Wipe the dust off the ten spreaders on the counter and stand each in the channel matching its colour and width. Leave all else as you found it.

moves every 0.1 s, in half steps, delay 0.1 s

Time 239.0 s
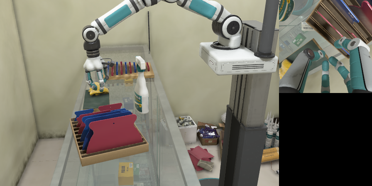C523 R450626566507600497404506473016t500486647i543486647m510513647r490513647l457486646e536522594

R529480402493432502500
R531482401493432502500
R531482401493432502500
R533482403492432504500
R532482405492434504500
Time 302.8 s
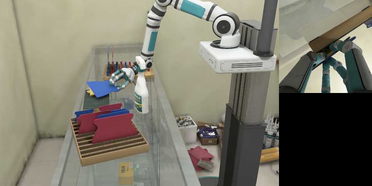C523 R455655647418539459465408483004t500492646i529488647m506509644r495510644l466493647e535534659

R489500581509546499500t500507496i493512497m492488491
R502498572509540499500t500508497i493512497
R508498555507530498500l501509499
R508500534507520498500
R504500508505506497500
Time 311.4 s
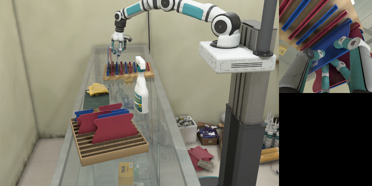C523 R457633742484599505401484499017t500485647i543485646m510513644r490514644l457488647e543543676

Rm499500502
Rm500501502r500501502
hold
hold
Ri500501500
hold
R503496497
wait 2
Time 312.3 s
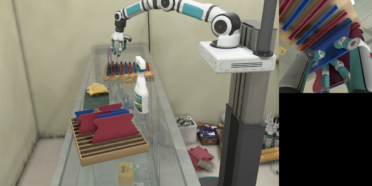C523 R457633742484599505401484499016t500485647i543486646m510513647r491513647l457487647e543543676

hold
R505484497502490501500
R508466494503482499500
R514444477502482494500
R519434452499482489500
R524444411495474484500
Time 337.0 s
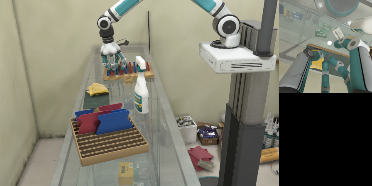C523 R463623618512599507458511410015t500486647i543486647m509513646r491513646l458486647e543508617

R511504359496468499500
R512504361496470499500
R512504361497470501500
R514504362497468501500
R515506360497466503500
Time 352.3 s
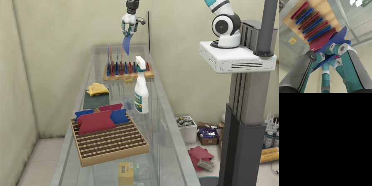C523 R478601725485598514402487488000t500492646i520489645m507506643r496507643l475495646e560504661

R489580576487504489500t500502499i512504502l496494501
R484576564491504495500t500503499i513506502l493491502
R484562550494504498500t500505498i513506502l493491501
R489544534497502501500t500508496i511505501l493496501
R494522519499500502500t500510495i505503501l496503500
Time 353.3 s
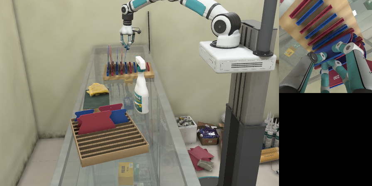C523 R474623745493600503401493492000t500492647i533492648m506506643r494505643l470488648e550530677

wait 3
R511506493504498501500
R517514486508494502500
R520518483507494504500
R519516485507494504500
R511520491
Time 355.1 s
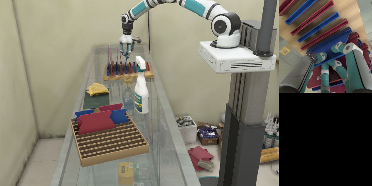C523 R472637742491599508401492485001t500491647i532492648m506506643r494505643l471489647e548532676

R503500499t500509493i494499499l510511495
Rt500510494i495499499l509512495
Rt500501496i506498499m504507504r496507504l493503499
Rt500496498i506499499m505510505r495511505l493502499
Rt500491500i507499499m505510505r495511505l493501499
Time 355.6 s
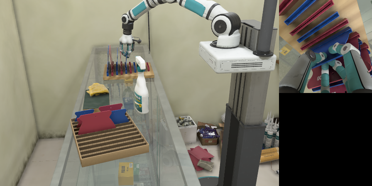C523 R472637742490599507401491486005t500492643i529490646m507510645r493509645l472491646e548532676

Rt500491504i508498500m505508504r495510504l494497499
Rt500497504i509497501m501501501r499501501l492495501
Rt500501502i509497501m499497499r501497499l490495502
Rm498496498r502495498
Rt500502500
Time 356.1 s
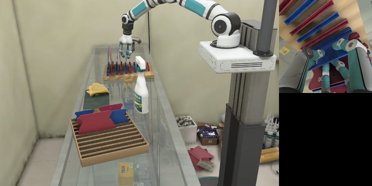C523 R472637742490599507401491486020t500485647i540487647m511515648r489516648l460487647e548532676

hold
hold
R505476497500506500500
R508454494498510499500
R511434472497500497500
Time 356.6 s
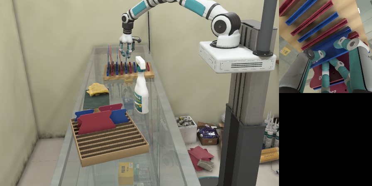C523 R473633742490599507401491489016t500486647i542486647m510514647r490514647l458486647e549529675

R514426443496484492500
R509432406494468486500
R505450378493460483500
R497468363493460483500
R490478358492462485500
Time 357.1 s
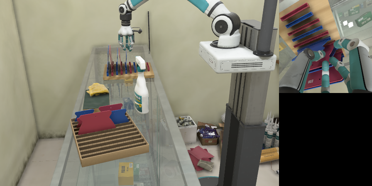C523 R474619717500600501407501464016t500486647i542486647m510514647r490514647l458486647e550514663

R484488359492464487500
R479496361493466489500
R474502362495468490500
R472506361494470492500
R474508362494470492500
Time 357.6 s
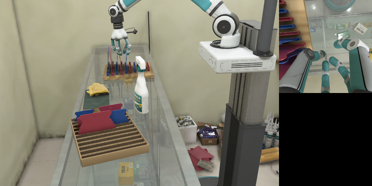C523 R468618680511599498423507437016t500486647i542486647m510514647r490514647l458486647e546510647

R474508362495470494500
R476508362497470495500
R477506361497470495500
R479504361497468497500
R478504363497468497500
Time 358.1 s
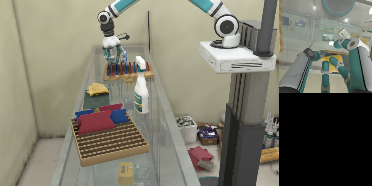C523 R461621643516599500444509418016t500486647i542486647m510514647r490514647l458486647e541511631

R480504364497468497500
R483504362496470499500
R485504361498470499500
R487504362498470499500
R489506362497470501500
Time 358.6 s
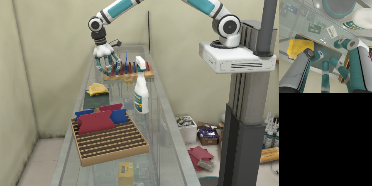C523 R456622605518598504470509405016t500486647i542486647m510514647r490514647l458486647e537516614

R488506364497470503500
R490506365497470503500
R491506363497470503500
R493508363496470505500
R495508364496468507500
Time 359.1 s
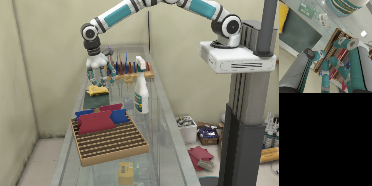C523 R453624568514599507497507400016t500486647i542486647m510514647r490514647l458486647e534526596

R495508364496464511500
R497508365496464513500
R499510372496464513500
R501514385496466513500
R504524422496476511500
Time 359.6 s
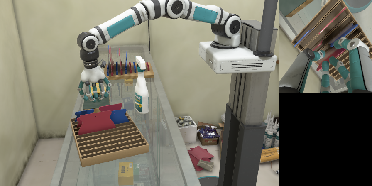C523 R451628533501600507529506405016t500486647i542486647m510514647r490514647l458486647e536540579

R504528459498488508500
R502518488
hold
hold
R503498503
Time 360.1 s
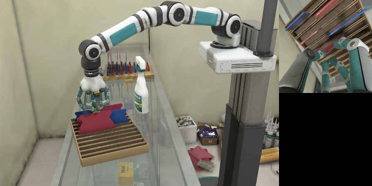C523 R451632527498600506534506406016t500486647i542486647m510514647r490514647l458486647e536544576

hold
hold
R505498506
R504498508
R504496508
hold
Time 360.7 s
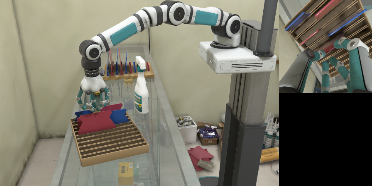C523 R451632527498600506534506406016t500486647i542486647m510514647r490514647l458486647e536543577

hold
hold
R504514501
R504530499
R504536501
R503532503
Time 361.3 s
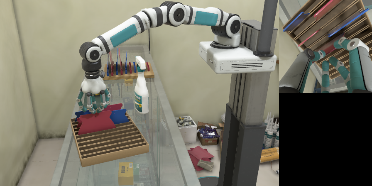C523 R451636527498600506534506406016t500486647i542486647m510514647r490514647l458486647e536546576

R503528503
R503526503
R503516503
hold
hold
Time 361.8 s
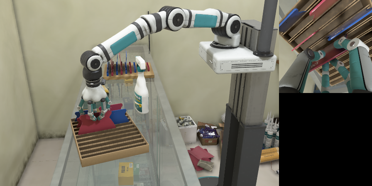C523 R451643527498600506534506406016t500486647i542486647m510514647r490514647l458486647e535549576

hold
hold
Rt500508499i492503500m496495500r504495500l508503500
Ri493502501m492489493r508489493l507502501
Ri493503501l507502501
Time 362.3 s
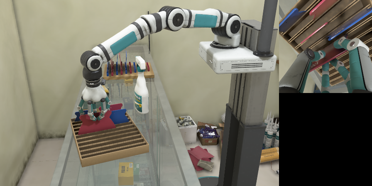C523 R451643527498600506534506406009t500490647i539487647m508512647r492511647l461487647e535549576

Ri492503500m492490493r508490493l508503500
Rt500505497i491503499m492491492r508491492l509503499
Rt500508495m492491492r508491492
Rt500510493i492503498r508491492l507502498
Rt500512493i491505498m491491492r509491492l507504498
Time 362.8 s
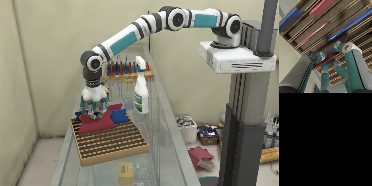C523 R451643527498600506534506406000t500491647i529490647m506505643r494505643l471490647e535549576

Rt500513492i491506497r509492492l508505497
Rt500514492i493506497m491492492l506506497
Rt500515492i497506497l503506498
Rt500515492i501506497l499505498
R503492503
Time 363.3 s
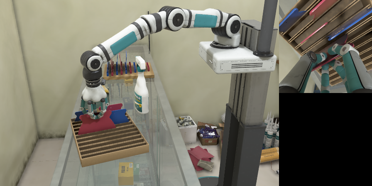C523 R451643527498600506534506406000t500493646i523492645m506507644r494507644l476492646e535549576

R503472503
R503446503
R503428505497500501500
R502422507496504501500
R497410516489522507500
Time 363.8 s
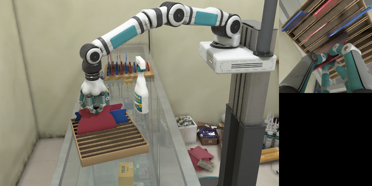C523 R451632527497600505534505406001t500494646i524493644m506508644r494508644l475493645e537540577

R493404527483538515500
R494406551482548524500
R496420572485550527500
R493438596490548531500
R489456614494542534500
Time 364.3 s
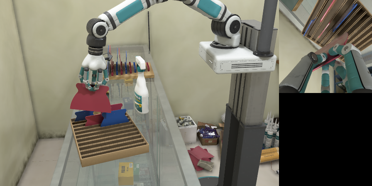C523 R449610539479598496497495400001t500494646i524493644m506508644r494508644l475493645e548511589

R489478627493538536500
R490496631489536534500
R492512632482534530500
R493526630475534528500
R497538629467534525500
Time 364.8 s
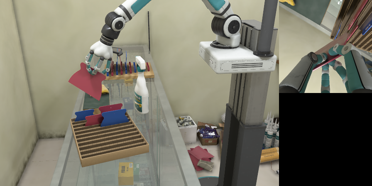C523 R444607572450586497467478408001t500494646i524493644m506508644r494508644l475493645e557497605

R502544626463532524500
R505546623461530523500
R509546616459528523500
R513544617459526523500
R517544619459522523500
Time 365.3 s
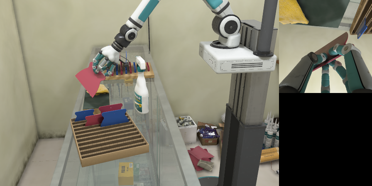C523 R445620604431571486453441435001t500494646i524493644m506508644r494508644l475493645e553498619

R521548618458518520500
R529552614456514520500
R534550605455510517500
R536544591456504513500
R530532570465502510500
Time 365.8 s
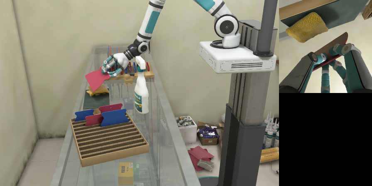C523 R451632633418550472458414471001t500494646i524493644m506508644r494508644l475493645e543510642

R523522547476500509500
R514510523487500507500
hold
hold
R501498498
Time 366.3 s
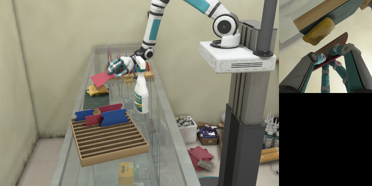C523 R455636641415540465463408485001t500494646i524493644m506508644r494508644l475493645e542516649

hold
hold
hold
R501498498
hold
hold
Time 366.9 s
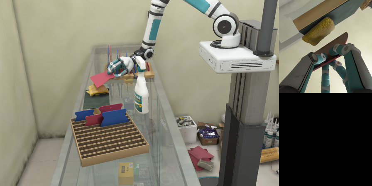C523 R454636641415540465463409484001t500494646i524493644m506508644r494508644l475493645e541516649

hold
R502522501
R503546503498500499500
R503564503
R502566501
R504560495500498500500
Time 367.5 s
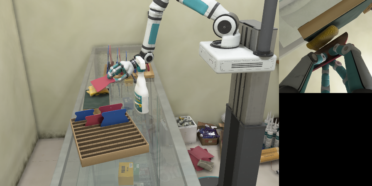C523 R454647641416541465462409485001t500494646i524493644m506508644r494508644l475493645e536526652

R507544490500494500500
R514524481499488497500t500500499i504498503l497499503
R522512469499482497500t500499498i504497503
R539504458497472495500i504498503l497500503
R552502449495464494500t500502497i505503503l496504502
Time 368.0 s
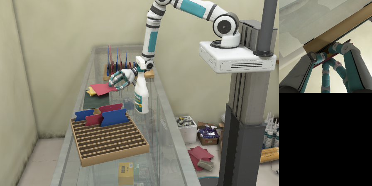C523 R458655636419540456464408482004t500491646i527487647m506508644r494509644l473488647e534532654

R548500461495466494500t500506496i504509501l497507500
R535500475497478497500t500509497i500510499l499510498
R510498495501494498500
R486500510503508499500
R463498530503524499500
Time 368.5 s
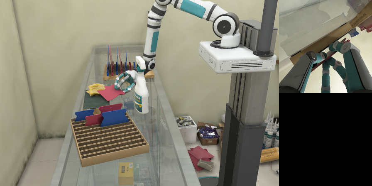C523 R465655630429540442467408478003t500492646i529486648m507507644r495509644l471495647e534532655

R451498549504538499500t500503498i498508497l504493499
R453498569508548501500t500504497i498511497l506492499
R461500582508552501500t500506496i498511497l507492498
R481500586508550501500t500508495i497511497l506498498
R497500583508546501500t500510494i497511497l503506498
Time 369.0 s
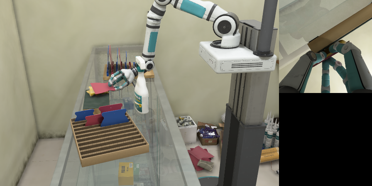C523 R453655646412540473462408487003t500491647i527492646m506508644r494507644l475483646e534532653

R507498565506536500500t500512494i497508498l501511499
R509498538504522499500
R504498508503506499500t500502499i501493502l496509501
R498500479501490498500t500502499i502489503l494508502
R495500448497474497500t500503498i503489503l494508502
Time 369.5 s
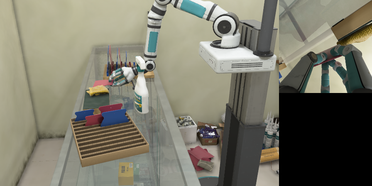C523 R454655657409540491461408492003t500492647i526492646m505509644r494507644l475486646e534532653

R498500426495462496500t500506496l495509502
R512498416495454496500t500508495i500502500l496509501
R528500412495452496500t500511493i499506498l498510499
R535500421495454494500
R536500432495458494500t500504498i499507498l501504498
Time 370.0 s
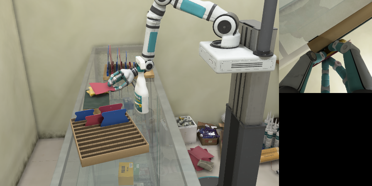C523 R456655637418540458464408483003t500491647i528486647m506507644r494508644l472489647e533532653

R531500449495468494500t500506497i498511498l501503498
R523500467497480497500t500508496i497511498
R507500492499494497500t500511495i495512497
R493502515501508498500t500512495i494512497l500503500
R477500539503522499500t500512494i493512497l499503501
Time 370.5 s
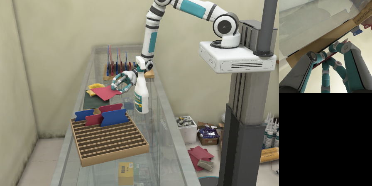C523 R461655628427540444466408479003t500492647i527488646m506508644r495509644l473492646e533533653

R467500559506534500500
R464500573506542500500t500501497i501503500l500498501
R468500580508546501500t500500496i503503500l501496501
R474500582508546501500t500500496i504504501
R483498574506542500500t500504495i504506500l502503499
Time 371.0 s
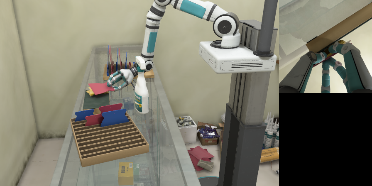C523 R452655645413540472463408486004t500490646i527489647m506508644r495508644l473486648e533532652

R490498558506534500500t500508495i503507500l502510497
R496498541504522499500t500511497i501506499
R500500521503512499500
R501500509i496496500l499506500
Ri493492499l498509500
